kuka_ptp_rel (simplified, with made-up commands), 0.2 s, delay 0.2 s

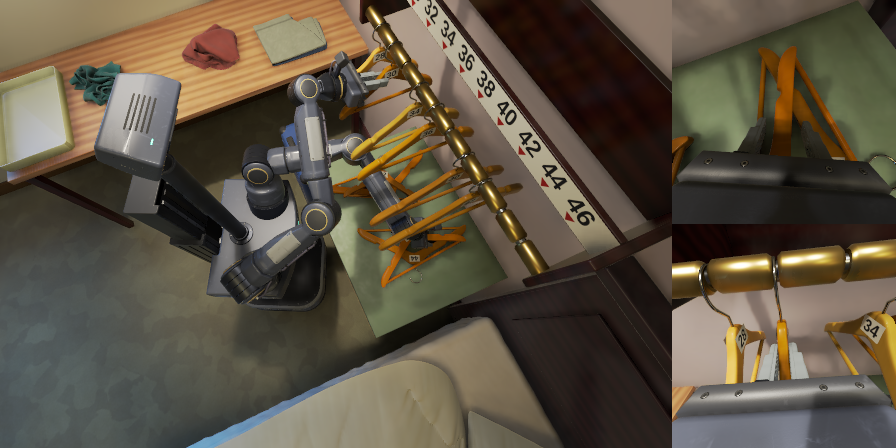R joints -40 71 94 56 38 -86 54, 461 306 1286, 87 41 -27, 43 -90 0, 14. L joints 7 84 54 66 64 -65 66, 691 24 765, 57 10 -82, 0 -99 -11, 50. Torso joints 453. Base. Camera 391 -331 1966, -5 32 -95, 100 3 -4

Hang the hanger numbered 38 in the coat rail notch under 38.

R: PTP_REL {A1 0.08, A2 -0.09, A3 -0.03, A4 0.05, A5 -0.09, A6 0.15, A7 0.06}
R: GRIP(0.0)
L: PTP_REL {A1 -0.04, A2 0.08, A3 -0.01, A4 -0.28, A5 0.21, A6 0.05, A7 -0.30}
L: GRIP(0.0)
